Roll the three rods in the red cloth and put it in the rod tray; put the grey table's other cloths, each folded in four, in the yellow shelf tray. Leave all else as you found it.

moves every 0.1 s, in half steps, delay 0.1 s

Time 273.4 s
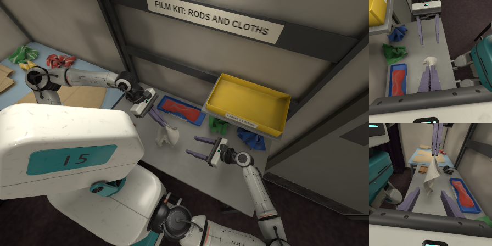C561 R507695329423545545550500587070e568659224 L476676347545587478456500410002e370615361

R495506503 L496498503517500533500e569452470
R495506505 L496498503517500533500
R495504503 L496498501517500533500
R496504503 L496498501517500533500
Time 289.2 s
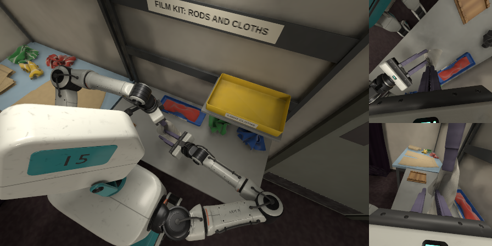C561 R470704348430539560561488578030e570663257 L474681351518598511448500585002e390617364

R497502505
R497502505
hold
hold
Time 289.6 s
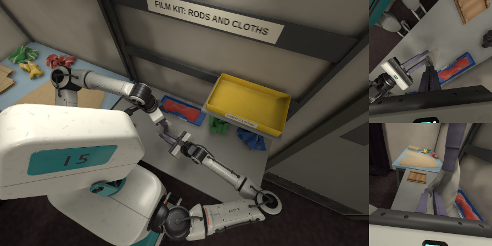C561 R469704349430539560561488579016e570664258 L474681351518598511448500585002e390617364

hold
R500500500500500500492
R500500500500500500492
R500500500500500500492
hold
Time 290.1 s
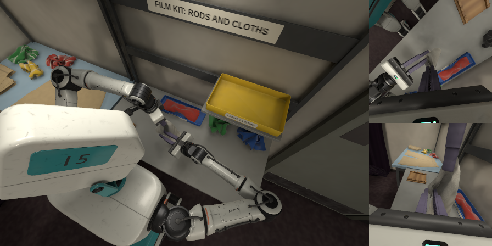C561 R469704349430539560561488579016e570664258 L474681351518598511448500585002e390617364

R500500500500500500495
hold
R500500500500500500495
hold
